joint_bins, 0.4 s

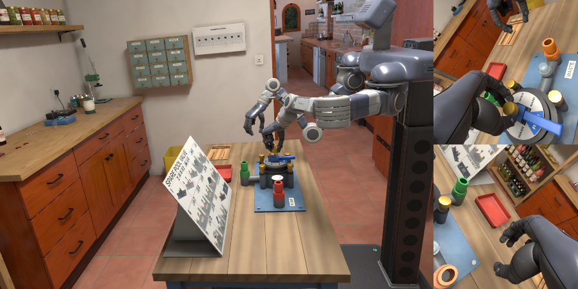R joints -5 40 12 100 13 -107 -28, 531 -170 165, 0 0 -100, 88 48 0, 35, tips 15 22 124, 24 72 126, 6 72 125, -9 40 66, -22 39 60. L joints 41 95 -96 113 67 -52 42, 448 51 158, 0 0 -100, -78 63 0, 18, tips 15 -29 124, 24 -62 126, 6 -62 125, -10 -43 56, -22 -42 51. Torso joints 568. Base. Camera 487 1324 659, 15 -93 -34, -99 -13 -10

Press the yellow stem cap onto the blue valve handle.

128 128 128 128 128 128 128 92 128 128 128 128 128 128 128 128 128 128 128 128 128 128 128 127 126 128 121 139 129 119 6 130 115 120 126 135 124 128 134 124 128 128 128 128 128 128 128 128 128 128
